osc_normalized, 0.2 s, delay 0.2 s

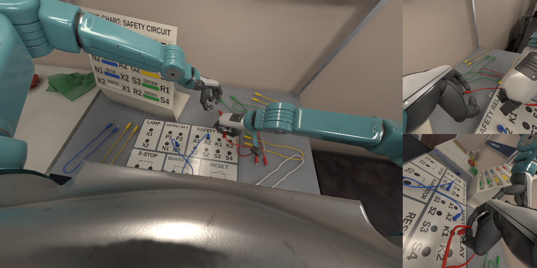R 354 -47 950, 5 5 -100, 43 90 7, 0, tips 16 37 106, 21 53 109, 7 45 63. L 433 6 1001, -34 -29 -89, -84 53 14, 9, tips 18 -30 107, 18 -64 108, 6 -43 74. Base. Camera 104 9 1425, 44 6 -90, 14 -99 0

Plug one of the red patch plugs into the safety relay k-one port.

[0.001, 0.010, -0.032, 0.000, 0.000, 0.000, 1.00, 0.000, 0.000, 0.000, 0.000, 0.000, 0.000, 0.000, 0.000, 0.000, 0.122, 0.136, -0.031, 0.078, -0.152, -0.162, 0.82, 0.000, 0.000, 0.000, 0.000, 0.000, 0.000, 0.000, 0.000, 0.000, 0.000, 0.000, 0.000]
